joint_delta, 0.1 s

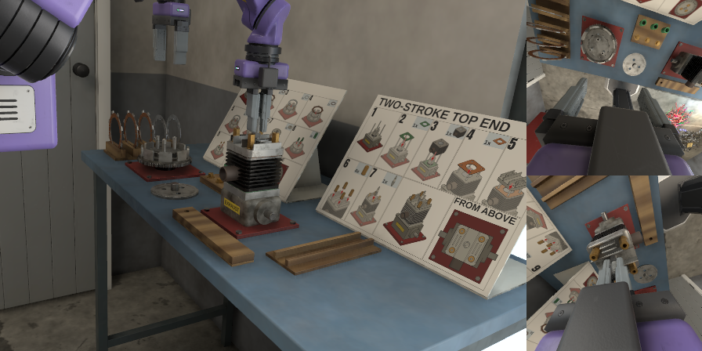R joints 149 -4 16 96 11 -62 141, 514 -124 202, 0 1 -100, -96 26 0, 11. L joints 155 28 30 100 -12 -87 58, 488 203 304, 0 0 -100, 0 -100 0, 94. Torso joints 782. Base. Camera -61 -867 371, 61 75 -28, 79 -61 8

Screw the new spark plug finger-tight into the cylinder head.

R493527522503452501409510 B500500500
